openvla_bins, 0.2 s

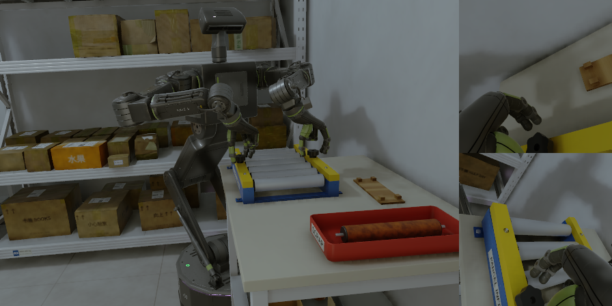R 37 11 1068, 5 97 26, 61 -23 76, 60, tips 15 9 124, 23 84 125, 6 85 125, -10 40 66, -21 40 59. L 270 -6 1084, 5 96 26, -92 14 -35, 60, tips 15 -9 124, 24 -84 125, 6 -84 125, -10 -40 66, -21 -39 59. Base. Camera 380, -5 -96 -27

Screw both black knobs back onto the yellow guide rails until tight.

127 128 128 128 128 128 159 128 128 128 128 128 128 128 128 128 128 128 128 128 128 128 128 128 127 128 128 128 162 128 128 128 128 128 128 128 128 128 128 128 128 128 128 128 128 128 128
